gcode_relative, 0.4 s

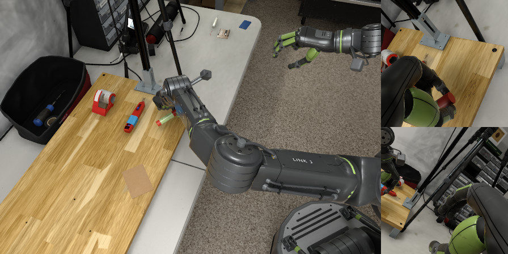R 450 168 1065, 38 41 -83, 60 57 56, 44, tips 15 17 124, 24 76 125, 6 76 125, -10 40 66, -21 39 60. L 549 483 887, -7 -9 -99, -98 -15 8, 5, tips 15 -32 124, 16 -61 124, 7 -44 63, -10 -42 56, -22 -42 51. Camera -65 676 1658, 56 -22 -80, -41 -91 -4

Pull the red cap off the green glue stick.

T1 G91 G1 X-5.0 Y13.4 Z3.5 A1.0 B-2.9 C3.8 S44.0
T2 G91 G1 X-10.0 Y-14.4 Z20.4 A-6.3 B5.3 C4.5 S0.0
